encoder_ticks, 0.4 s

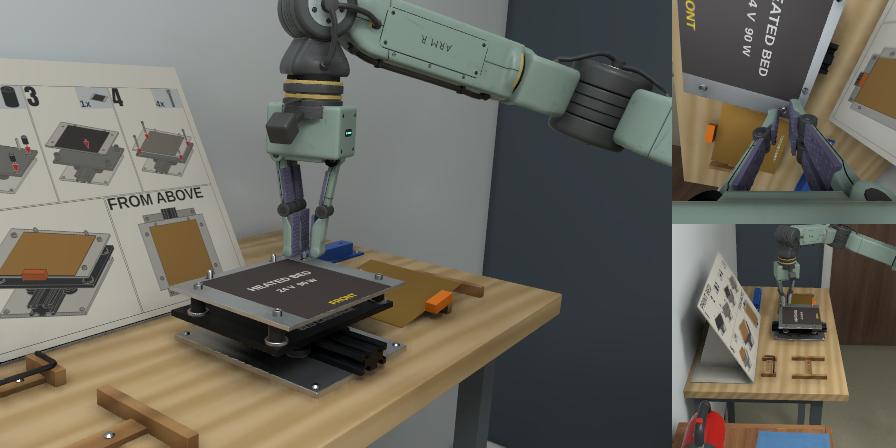R joints -17 104 -80 78 -79 103 -47, 539 488 85, 0 0 -100, 58 82 0, 13. Torso joints 585. Base. Camera -159 628 259, 95 -24 -21, -23 -97 5
1854,3228,1143,2931,1154,3215,1509,13,585,0,0,2048

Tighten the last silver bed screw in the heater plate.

1841,3223,1145,2917,1143,3224,862,13,585,0,0,2048
